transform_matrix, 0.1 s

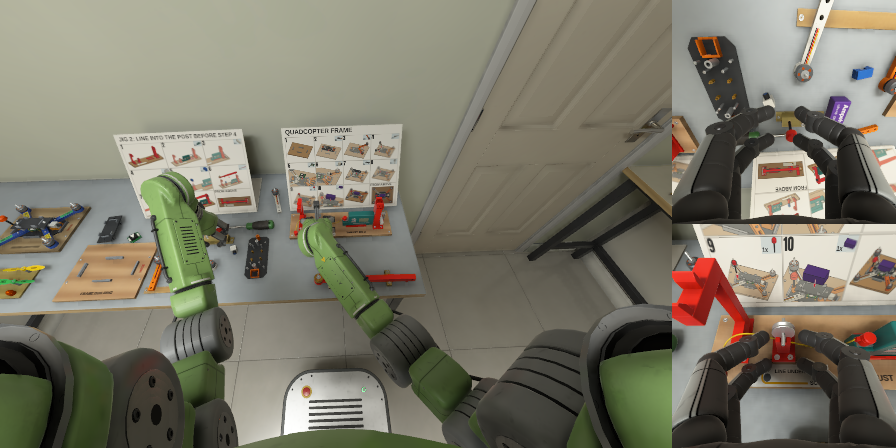R 620 46 43, 72 3 -69, 4 -100 1, 31, tips 18 -23 146, 18 24 146, -18 23 146, -18 -23 146. L 519 360 115, 18 7 -98, -2 100 6, 21, tips 18 19 147, 18 -18 147, -18 -19 146, -18 19 147. Base. Head -2 54. Camera 107 -1 740, 59 -2 -81, -3 -100 0
right matrix: 0.691 0.043 0.721 0.620 0.033 -0.999 0.027 0.046 0.722 0.006 -0.692 0.043; gripper: 0.031; thumb: 0.018 -0.023 0.146; index: 0.018 0.024 0.146; middle: -0.018 0.023 0.146; ring: -0.018 -0.023 0.146
left matrix: -0.983 -0.016 0.182 0.519 -0.004 0.998 0.067 0.360 -0.183 0.065 -0.981 0.115; gripper: 0.021; thumb: 0.018 0.019 0.147; index: 0.018 -0.018 0.147; middle: -0.018 -0.019 0.146; ring: -0.018 0.019 0.147
base: 0.000 0.000 0.000
head: -0.030 0.938

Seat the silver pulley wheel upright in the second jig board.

right matrix: 0.704 0.043 0.709 0.620 0.034 -0.999 0.027 0.047 0.709 0.005 -0.705 0.044; thumb: 0.018 -0.024 0.146
left matrix: -0.983 -0.017 0.182 0.519 -0.004 0.998 0.067 0.360 -0.183 0.065 -0.981 0.115; thumb: 0.018 0.018 0.147; index: 0.018 -0.019 0.147; ring: -0.018 0.020 0.147
